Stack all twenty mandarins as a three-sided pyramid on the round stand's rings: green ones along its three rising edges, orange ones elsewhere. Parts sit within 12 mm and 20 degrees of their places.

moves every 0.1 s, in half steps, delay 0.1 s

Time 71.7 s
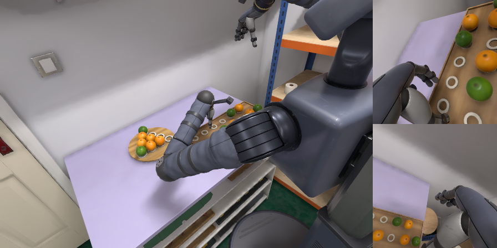C538 R559561464500600500463500593096t515488623i521606624m504606625r487607622l472604602e643542453 L523651450500600500494500400061t515491625i524416625m507415626r490460566l479461560e476632366

L601504521
L595506519
L584508517
L565510514
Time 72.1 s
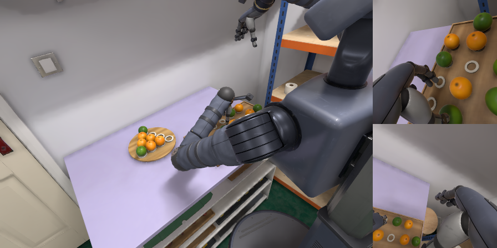C538 R559561464500600500463500593096t515488623i521606624m504606625r487607622l472604602e643542453 L543652454500600500494500400061t515491625i524416625m507415626r490460566l479461560e489636378

L547512509
L524508504
L507504500
hold
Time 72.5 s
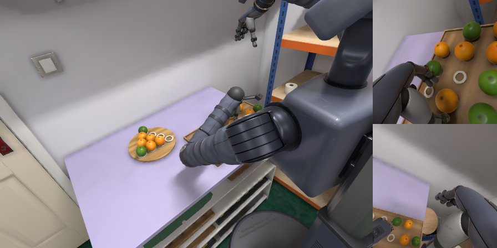C538 R559561464500600500463500593096t515488623i521606624m504606625r487607622l472604602e643542453 L549654456500600500494500400061t515491625i524416625m507415626r490460566l479461560e493637381

hold
hold
hold
L499522502500498500500t500499500m500501500
L498542503t500498500i500502500m500502500
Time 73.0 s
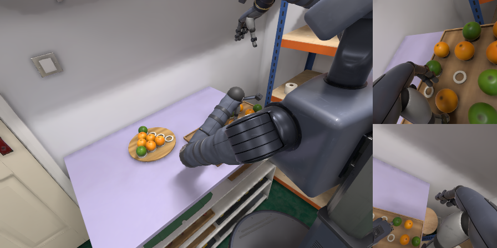C538 R559561464500600500463500593096t515488623i521606624m504606625r487607622l472604602e643542453 L549655456500600500494500400061t515491625i524416625m507416626r490460566l479461560e493637380

L498548503t500496500i500503500m500503499r500500499l500500499
R500500500 L499538502t500498500i500503500m500504500r499500500l501500500
L500526500t500490500i500511500m500511500r499500500
L500512500t500489500i500512500m500512500r500500501
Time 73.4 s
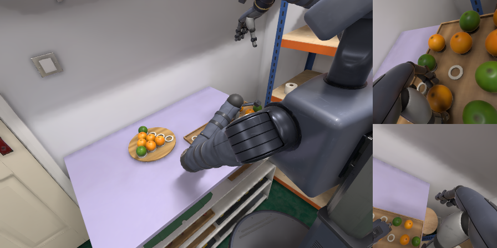C538 R559561464500600500463500593096t515488623i521606624m504606625r487607622l472604602e643542453 L549664456500600500494500400052t515487625i524420625m507421626r490460566l479461560e494640377

Lt500489500i500511500m500505500
Lt500498499i499500500
Lt501491498i499502499m499504498r500500498l500499498
L499498497t502484497i499506498m499508497r500500497l500500497
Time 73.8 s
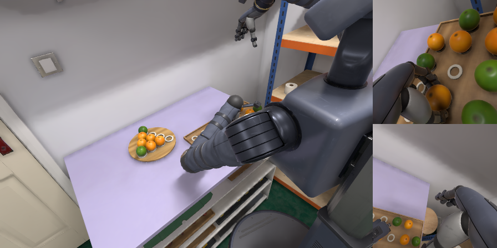C538 R559561464500600500463500593096t515488623i521606624m504606625r487607622l472604602e643542453 L549664456500600500494500400045t515485624i524424626m506424626r490460566l479461559e494640376

L501482498t502483497i499508498m500509497
L497462501500498500500t501482497i499510498m500510497r500500497l501500497
L483444501500490500500i499509499m500510498r500500497e488480518
L463436498500482500500m500509498l501499498
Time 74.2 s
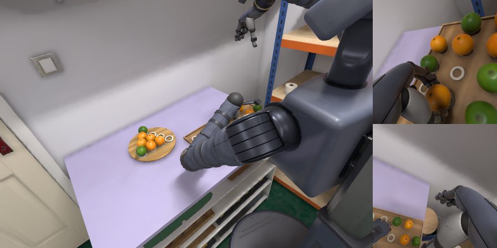C538 R559561464500600500463500593096t515488623i521606624m504606625r487607622l472604602e643542453 L547657456500600500498500400042t515483624i524426625m506426625r490460562l479461556e493638379

L432446494500476500500r500500497l500500498
L408460495500472500500
L395474493500472500500r500500497l500500498
L392484494499472502500
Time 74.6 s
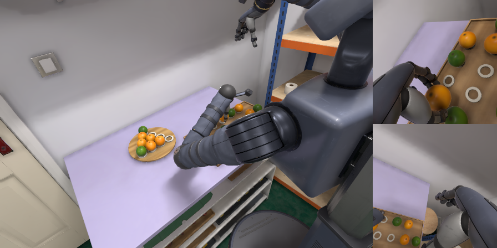C538 R559561464500600500463500593096t515488623i521606624m504606625r487607622l472604602e643542453 L530648455500600500517500401042t515483624i524426625m506426625r490460559l479461554e485634376

L392490494499470502500
L393494492500470500500t500482497r500499498l500499499
L393498492500470500500e463484461
L392500494500470500500e465482465
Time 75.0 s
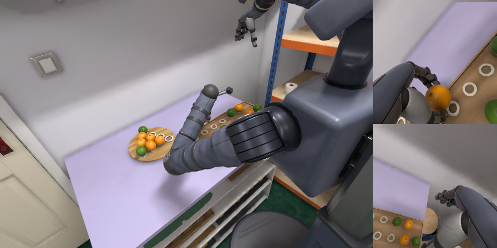C538 R559561464500600500463500593096t515488623i521606624m504606625r487607622l472604602e643542453 L507647453500600500538500407042t515483624i524426625m506426625r490459557l479460552e477632368

L390504493499470502500r499499499l500499499e470484466
L393506492499470502500e475488469
L392506494502470501500e478488471
L392508494502470501500r500498499e480488475
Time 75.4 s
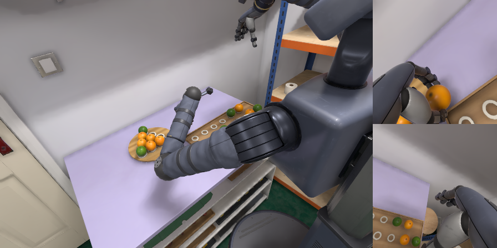C538 R559561464500600500463500593096t515488623i521606624m504606625r487607622l472604602e643542453 L483648452500600500558500418042t515483624i524426625m506426625r490459556l478459551e471629361

L393510492500470500500e483486479
L395512493500470500500
L402516493499470502500
L412518492499470502500
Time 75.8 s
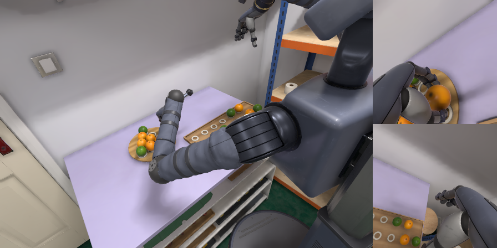C538 R559561464500600500463500593096t515488623i521606624m504606625r487607622l472604602e643542453 L461651451501600500574499433042t515483624i524426625m506426625r490457556l478459551e468626357

L433516497502474501500
L453516498502478501500
L478510497
L494502498
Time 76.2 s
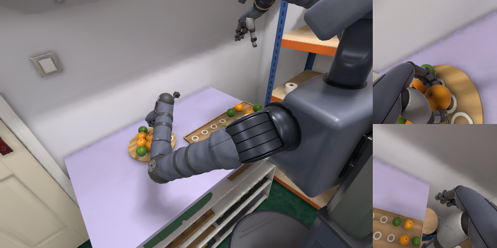C538 R559561464500600500463500593096t515488623i521606624m504606625r487607622l472604602e643542453 L450654450500600500584500445042t515483624i524426625m506426625r490457556l478459551e469626358

hold
hold
L501518498499498502500
L501536496
L499540494
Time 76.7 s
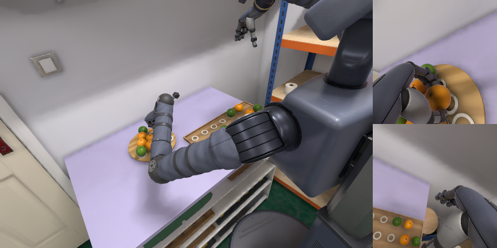C538 R559561464500600500463500593096t515488623i521606624m504606625r487607622l472604602e643542453 L450657450500600500584500446042t515483624i524426625m506426625r490457556l478459551e469628357

L499530494t501487498i500506499m500506499
L501518496t500496500i500502500m500502500
L499510497t500501500i500499500m500499500
Lt500502500i500498500m500498500
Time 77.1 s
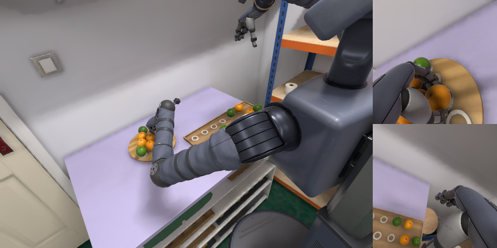C538 R559561464500600500463500593096t515488623i521606624m504606625r487607622l472604602e643542453 L449662449500600500584500446044t514484624i524426625m506425626r490457556l478459551e470629355

Lt500503500i500497500m500497500
L500496500t500504500i500496500m500496500
L500490500t500504500i499494500m500495500r500502504l500500503
L503476499t500502500r500501504l500501503
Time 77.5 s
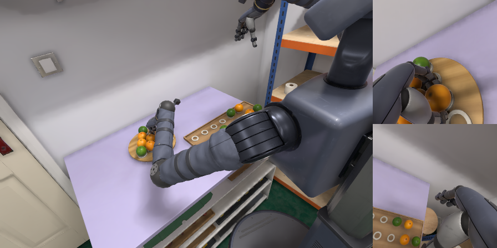C538 R559561464500600500463500593096t515488623i521606624m504606625r487607622l472604602e643542453 L449662449500600500584500446052t514488624i524422626m507421626r490457556l478459551e470629356

L511464502t501502500i500496500m500497500r500502507l501502506
L534456510498508499500t501502500i500497500m500497500r500500504l500501503
L562458519495514497500r500500504l500500503e501490527
L586464525493520496500r500500502l500500502e506492538
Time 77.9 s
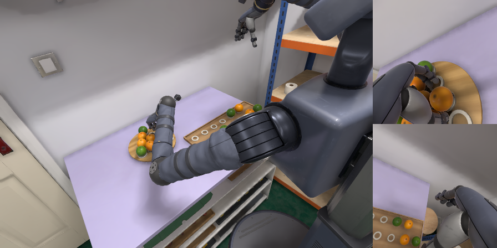C538 R559561464500600500463500593096t515488623i521606624m504606625r487607622l472604602e643542453 L454655450500600499582499443059t515490624i524416626m507417626r490459562l478460556e470627359

L600470530493524496500r500500502
L607476530493524496500
L609480531492524497500r500501501l501500501
L609486531491524496500r500501501
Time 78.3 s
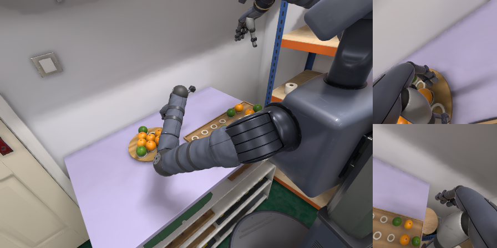C538 R559561464500600500463500593096t515488623i521606624m504606625r487607622l472604602e643542453 L476649456502600494571494430060t515491624i523416626m507416626r490459565l478460558e474627369

L609488531492524495500
L609490531492524495500r500500501l500501501
L609490531493526496500
L609492531493526496500e544492557
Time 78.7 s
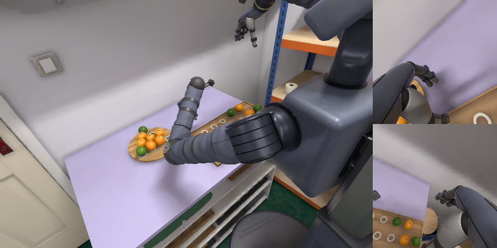C538 R559561464500600500463500593096t515488623i521606624m504606625r487607622l472604602e643542453 L499646462503599487557487419060t515491624i523416626m507416626r490460566l479461559e483628382

L607494530492524495500e547488557
L607496530492524495500
L609496531493524496500e550480554
L611496532493524496500e535460556
